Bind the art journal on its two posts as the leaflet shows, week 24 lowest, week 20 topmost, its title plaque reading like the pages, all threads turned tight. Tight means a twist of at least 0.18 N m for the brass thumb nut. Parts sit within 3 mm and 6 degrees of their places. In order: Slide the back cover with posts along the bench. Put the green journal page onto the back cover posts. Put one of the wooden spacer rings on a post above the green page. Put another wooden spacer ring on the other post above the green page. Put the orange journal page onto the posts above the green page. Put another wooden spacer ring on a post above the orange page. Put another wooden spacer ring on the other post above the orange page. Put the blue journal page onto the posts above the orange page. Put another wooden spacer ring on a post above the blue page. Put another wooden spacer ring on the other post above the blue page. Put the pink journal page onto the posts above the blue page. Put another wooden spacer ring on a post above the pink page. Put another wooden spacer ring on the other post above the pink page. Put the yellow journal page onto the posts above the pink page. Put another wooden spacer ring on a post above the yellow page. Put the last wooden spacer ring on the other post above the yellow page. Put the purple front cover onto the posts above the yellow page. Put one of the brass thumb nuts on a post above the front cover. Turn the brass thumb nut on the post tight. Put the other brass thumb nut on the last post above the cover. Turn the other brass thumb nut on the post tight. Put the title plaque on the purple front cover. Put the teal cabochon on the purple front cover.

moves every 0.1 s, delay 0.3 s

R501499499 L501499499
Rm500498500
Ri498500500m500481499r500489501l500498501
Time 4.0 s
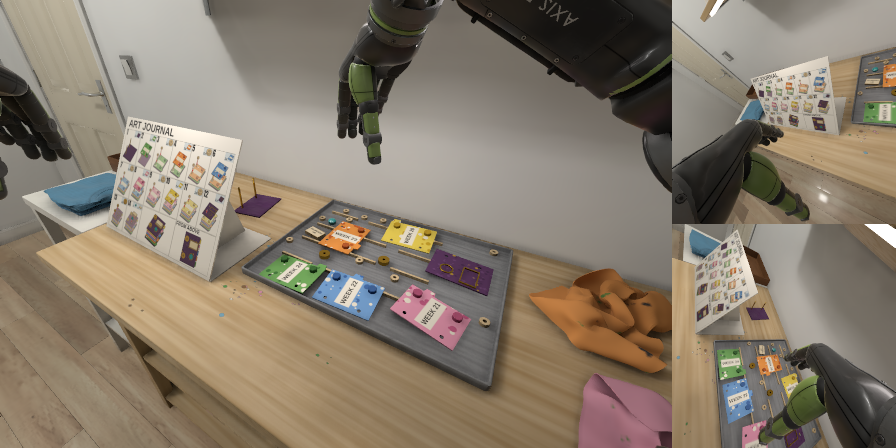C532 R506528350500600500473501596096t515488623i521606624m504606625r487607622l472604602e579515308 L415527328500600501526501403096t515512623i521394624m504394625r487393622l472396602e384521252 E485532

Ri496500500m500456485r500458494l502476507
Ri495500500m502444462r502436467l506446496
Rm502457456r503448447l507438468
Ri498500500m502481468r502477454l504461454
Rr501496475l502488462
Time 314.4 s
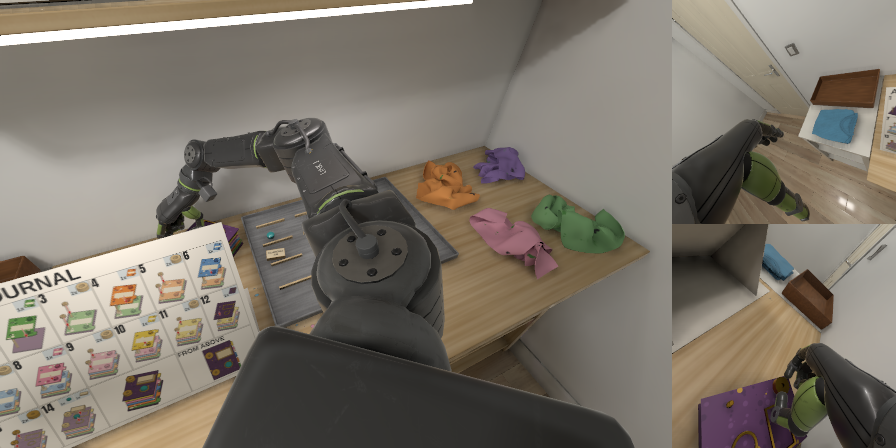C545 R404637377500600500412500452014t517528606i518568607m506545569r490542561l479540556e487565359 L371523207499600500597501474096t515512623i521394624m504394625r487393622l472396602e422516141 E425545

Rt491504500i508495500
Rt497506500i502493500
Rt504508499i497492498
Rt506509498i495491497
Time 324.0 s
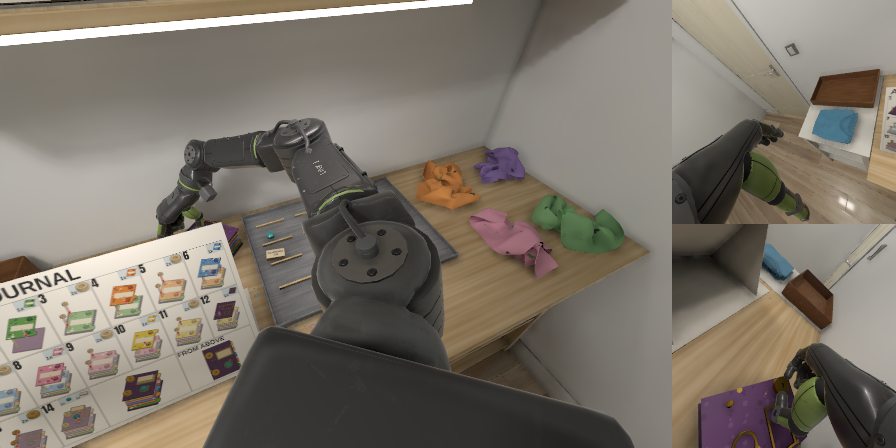C545 R404638377500600500412500452012t517529606i518566607m506545569r490542561l479540556e487565359 L371523207500600500597500474096t515512623i521394624m504394625r487393622l472396602e422516141 E425545

Rt487503500i512495500
Rt491504500i508494500
Rt497505500i502493500
Rt504508499i497492498
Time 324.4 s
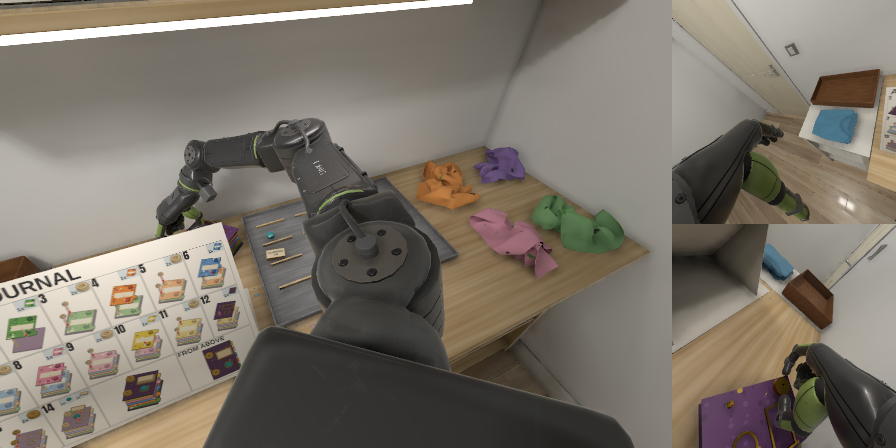C545 R404638377500600500412500452013t507528606i527567608m506545569r490542561l479540556e487565360 L371523207499600500597501474096t515512623i521394624m504394625r487393622l472396602e422516141 E425545

Rt506509498i495492497
Rt506506499
R501499499t506505499
Rt507504498i495495497
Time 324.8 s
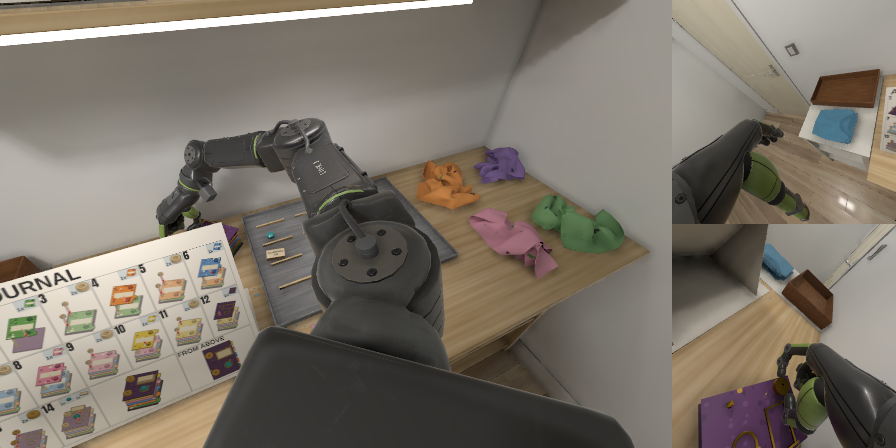C545 R404638377500600500412500452004t505534606i529561608m506545569r490542561l479540556e487565360 L371523207499600500597501474096t515512623i521394624m504394625r487393622l472396602e422516141 E425545

Rt508503498i494495497
Rt509503498i494495497
Rt509504497i494494496
Rt508504497i494493496
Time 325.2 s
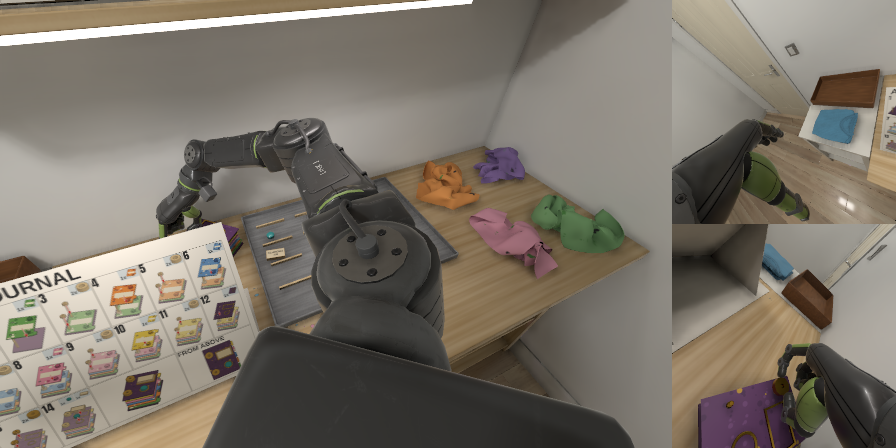C545 R404637377500600500412500452006t507533607i527563609m506545569r490542561l479540556e487565360 L371523207499600500597501474096t515512623i521394624m504394625r487393622l472396602e421516141 E425545

Rt507505496
Rt505505496
Rt502498499i498500499
Rt501497499i499503499
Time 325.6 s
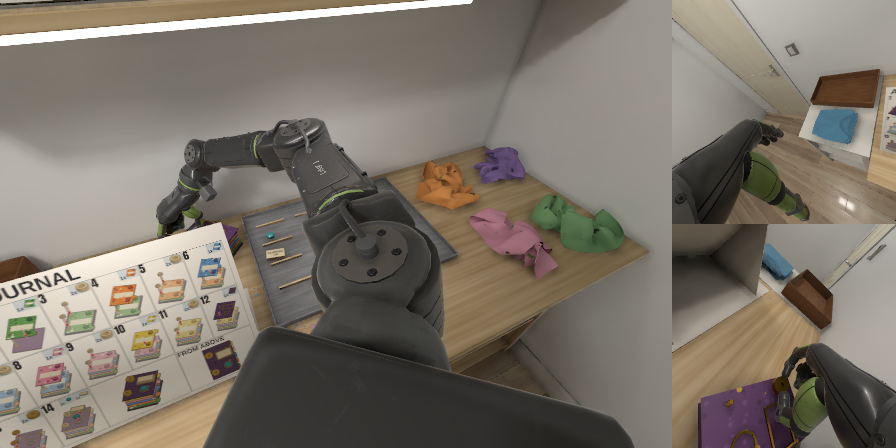C545 R404637377500600500412500452009t515531607i519565609m506545569r490542561l479540556e487565359 L371523207499600500597501474096t515512623i521394624m504394625r487393622l472396602e421516141 E425545

Rt500497500i500504500
Rt497498500i504504500
Rt492500500i509500500
Rt488502500i512497500
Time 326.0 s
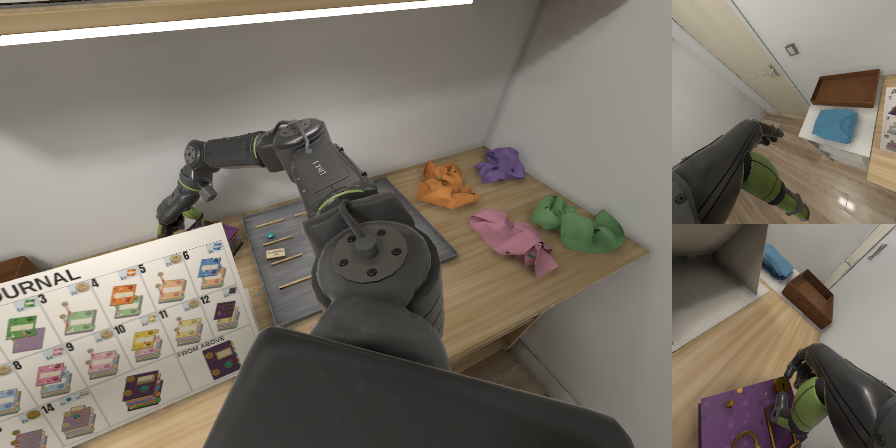C545 R404638377500600500412500452013t517528606i518567608m506545569r490542561l479540556e487565359 L371523207500600500597500474096t515512623i521394624m504394625r487393622l472396602e422516141 E425545

Rt488503500i510495500
Rt494505500i504494500
Rt501507499i498493499
Rt506509498i495491497
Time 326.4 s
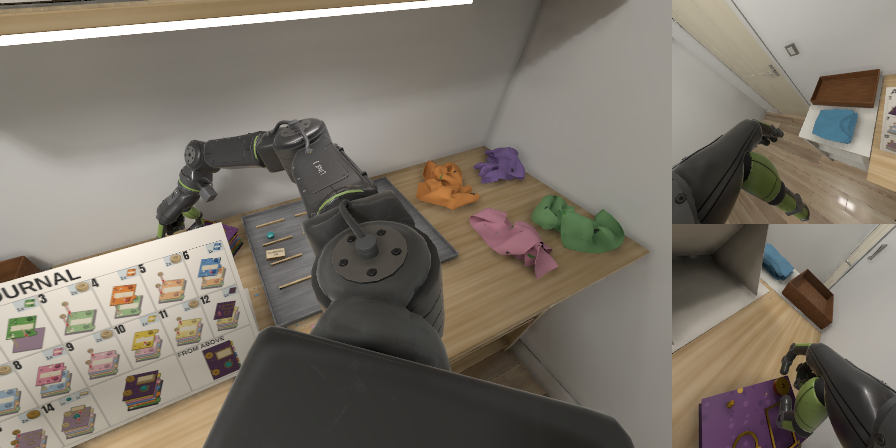C545 R404638377500600500412500452012t505529607i530566608m506545569r490542561l479540556e487565359 L371523207499600500597501474096t515512623i521394624m504394625r487393622l472396602e422516141 E425545

Rt507507499i495493498
Rt506505499
Rt506504498i495495497
Rt507504497
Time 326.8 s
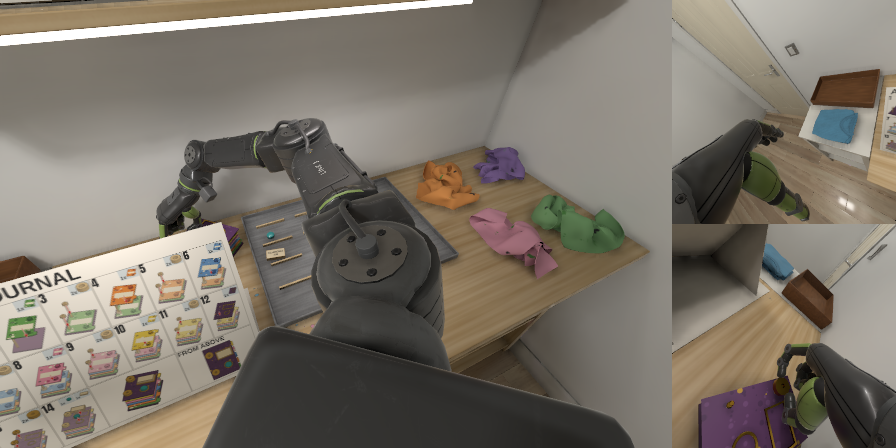C545 R404638377500600500412500452004t505534607i529561608m506545569r490542561l479540556e487565360 L371523207499600500597501474096t515512623i521394624m504394625r487393622l472396602e422516141 E425545

Rt508504497i495495496
Rt509504497i494495496
Rt509504497i494494496
Rt509505496i495493496
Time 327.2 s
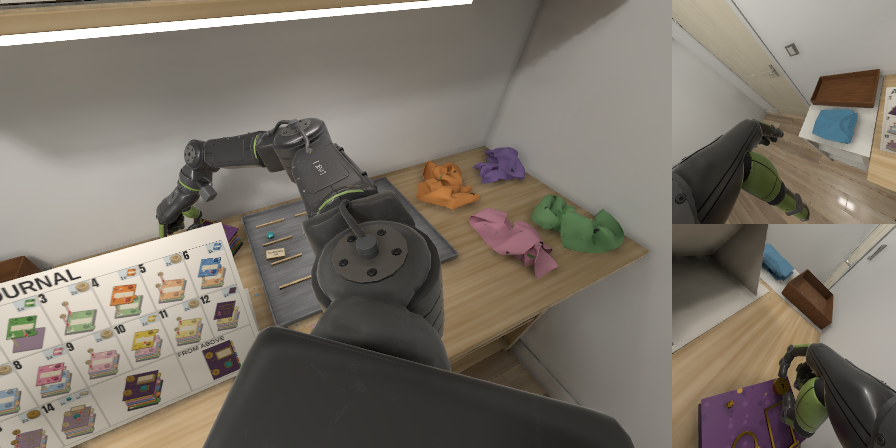C545 R404637377500600500412500452007t508533607i526563609m506545569r490542561l479540556e487565360 L371523207499600500597501474096t515512623i521394624m504394625r487393622l472396602e421516141 E425545

Ri497492496
Rt502498499i497499499
Rt501498499i499502499
Rt501497500i500504500
